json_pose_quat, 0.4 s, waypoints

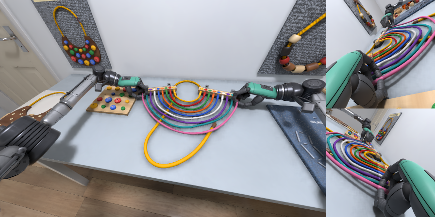R 654 -213 19, 9 56 -82, 25 78 56, 0, tips 17 37 106, 19 54 109, 6 45 63, -10 43 56, -22 42 51. L 655 209 17, 3 -46 -89, -23 86 -45, 0, tips 18 -38 106, 19 -55 108, 7 -45 63, -10 -43 56, -22 -42 51. Base. Head 10 27. Camera 216 16 378, 70 16 -69, 17 -98 -5
{"right": {"position": [0.654, -0.213, 0.019], "rotation": [0.002, 0.136, 0.945, 0.299], "gripper": 0.000, "thumb": [0.017, 0.037, 0.106], "index": [0.019, 0.054, 0.109], "middle": [0.006, 0.045, 0.063], "ring": [-0.010, 0.043, 0.056], "little": [-0.022, 0.042, 0.051]}, "left": {"position": [0.655, 0.209, 0.017], "rotation": [0.014, 0.117, -0.965, 0.234], "gripper": 0.000, "thumb": [0.018, -0.038, 0.106], "index": [0.019, -0.055, 0.108], "middle": [0.007, -0.045, 0.063], "ring": [-0.010, -0.043, 0.056], "little": [-0.022, -0.042, 0.051]}, "base": [0.000, 0.000, 0.000], "head": [0.178, 0.474]}

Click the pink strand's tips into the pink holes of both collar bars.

{"right": {"position": [0.662, -0.218, 0.019], "rotation": [0.030, 0.135, 0.947, 0.291], "thumb": [0.021, 0.061, 0.089], "index": [0.024, 0.032, 0.090], "middle": [0.006, 0.044, 0.063], "ring": [-0.011, 0.042, 0.056], "little": [-0.021, 0.041, 0.052]}, "left": {"position": [0.664, 0.214, 0.017], "rotation": [-0.013, 0.111, -0.967, 0.229], "thumb": [0.021, -0.060, 0.089], "index": [0.024, -0.033, 0.091]}, "head": [0.179, 0.475]}
